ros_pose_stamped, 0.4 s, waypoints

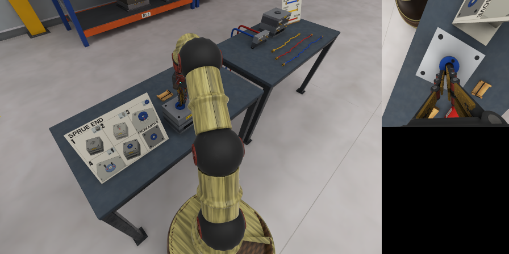R 574 -421 168, 0 0 -100, 91 42 0, 5. Camera 28 130 910, 41 -46 -79, -75 -66 0
pose: {position: {x: 0.5736, y: -0.4209, z: 0.1681}, orientation: {x: 0.539, y: 0.842, z: 0.000, w: 0.002}}
gripper: {position: 0.0045}

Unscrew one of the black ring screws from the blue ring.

pose: {position: {x: 0.5739, y: -0.4211, z: 0.1671}, orientation: {x: 0.103, y: 0.995, z: -0.001, w: 0.000}}
gripper: {position: 0.0000}
